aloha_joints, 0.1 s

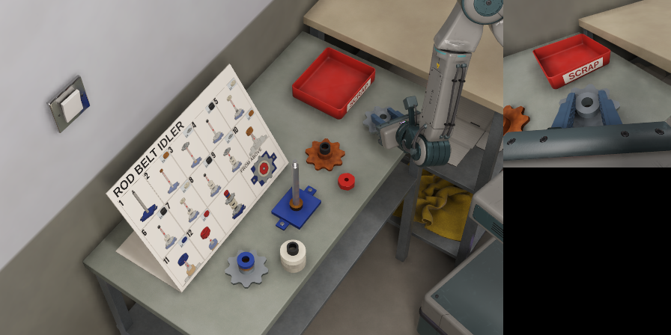R joints -16 43 40 137 -112 85 -18, 458 209 58, 86 -26 -44, -29 -96 0, 33. Torso joints 454. Camera -399 1219 1621, 49 -35 -80, -64 -76 -6
[-0.285, 0.750, 0.706, 2.387, -1.952, 1.485, -0.311, 0.30, 0.454]

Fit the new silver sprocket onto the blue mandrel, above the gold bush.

[-0.266, 0.644, 0.781, 2.381, -1.922, 1.432, -0.423, 0.20, 0.454]
